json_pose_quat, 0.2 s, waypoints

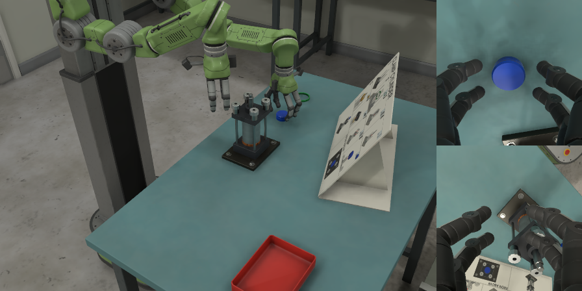R 530 -110 234, 0 0 -100, -67 75 0, 40, tips 18 -28 146, 18 28 147, -18 28 147, -18 -28 147. L 558 211 32, 0 0 -100, 96 -27 0, 62, tips 19 39 146, 18 -39 147, -18 -39 146, -18 39 147. Base. Camera 1219 -993 935, -49 62 -61, 81 59 -5
{"right": {"position": [0.530, -0.110, 0.234], "rotation": [0.002, -0.356, 0.934, 0.000], "gripper": 0.040, "thumb": [0.018, -0.028, 0.146], "index": [0.018, 0.028, 0.147], "middle": [-0.018, 0.028, 0.147], "ring": [-0.018, -0.028, 0.147]}, "left": {"position": [0.558, 0.211, 0.032], "rotation": [0.000, -0.796, -0.606, -0.002], "gripper": 0.062, "thumb": [0.019, 0.039, 0.146], "index": [0.018, -0.039, 0.147], "middle": [-0.018, -0.039, 0.146], "ring": [-0.018, 0.039, 0.147]}, "base": [0.000, 0.000, 0.000]}

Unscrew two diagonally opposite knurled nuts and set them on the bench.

{"right": {"position": [0.529, -0.105, 0.234], "rotation": [0.001, -0.326, 0.946, 0.000]}, "left": {"position": [0.558, 0.210, 0.042], "gripper": 0.051, "thumb": [0.019, 0.032, 0.146], "index": [0.018, -0.032, 0.147], "middle": [-0.018, -0.032, 0.146], "ring": [-0.018, 0.032, 0.147]}}
